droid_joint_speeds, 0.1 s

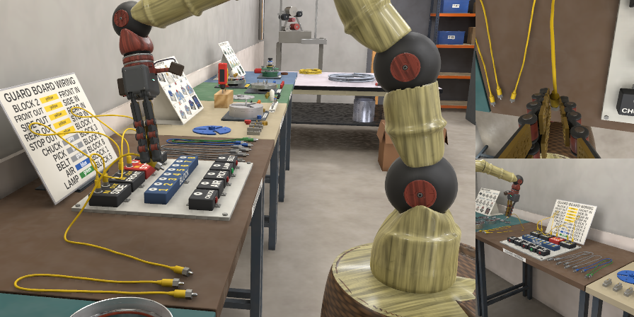R joints 33 11 19 79 10 83 -16, 511 -251 1043, -9 26 -96, -33 -92 -22, 12. Torso joints 91. Base. Camera 573 812 1322, -22 -94 -27, -97 22 1

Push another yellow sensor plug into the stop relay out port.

[0.35, -0.03, 0.00, -0.07, 0.05, -0.38, -0.36, 1.00, 0.000, 0.000, 0.000, 0.00]
